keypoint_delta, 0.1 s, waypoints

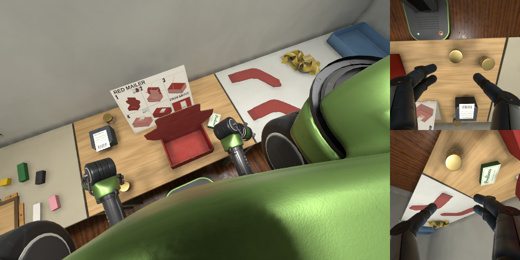R 231 774 329, 21 85 48, -92 0 40, 69, tips 0 -43 146, 12 42 147, -12 42 147. L -375 773 66, 0 100 0, -96 0 -28, 68, tips 0 43 145, 12 -42 147, -12 -42 147. Base. Camera 980, 0 92 39, 100 0 0

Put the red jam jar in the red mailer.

R500533500504500498496500502t500500500i500500500m500500500 L500533500504500501495500500t500500500i500500500m500500500 B501500500
